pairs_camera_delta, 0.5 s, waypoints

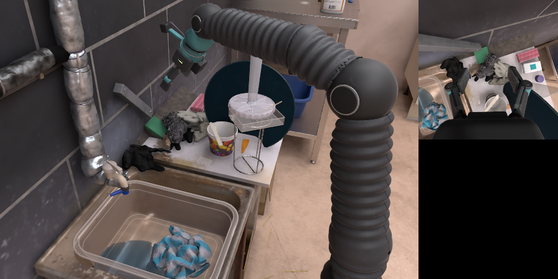R -96 -169 975, -41 43 81, 58 -56 59, 78. Camera 1261, 2 -83 -56

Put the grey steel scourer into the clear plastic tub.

position x=-53 y=+93 z=+104 rotation rx=+3.4 ry=-17.5 rz=-18.1
